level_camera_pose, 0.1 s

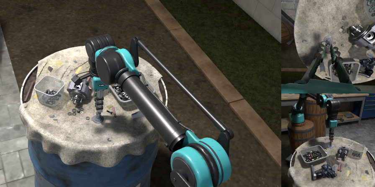R -52 929 897, 0 100 0, -23 0 97, 17. Camera 1009, 7 69 72, 99 -11 0
R487732474500600500477500597017

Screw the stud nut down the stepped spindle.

R487732474500600500436500577017
